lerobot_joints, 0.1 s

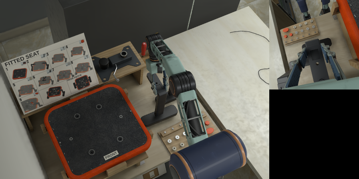R joints 9 54 -3 61 -1 89 -8, 551 -111 277, -40 2 -91, 5 100 0, 47. Torso joints 410. Base. Camera -265 526 1865, 46 -27 -84, -47 -88 3
{"j1.pos": 9.0, "j2.pos": 53.9, "j3.pos": -2.7, "j4.pos": 60.9, "j5.pos": -1.2, "j6.pos": 88.8, "j7.pos": -7.7, "grip.pos": 34, "t1.pos": 409.5, "forward.pos": 0.0, "left.pos": 0.0, "turn_left.pos": 0.0}

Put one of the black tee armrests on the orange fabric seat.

{"j1.pos": 10.0, "j2.pos": 47.4, "j3.pos": -3.4, "j4.pos": 64.9, "j5.pos": 0.6, "j6.pos": 91.4, "j7.pos": -4.3, "grip.pos": 24, "t1.pos": 409.9, "forward.pos": 0.0, "left.pos": -0.2, "turn_left.pos": 0.0}
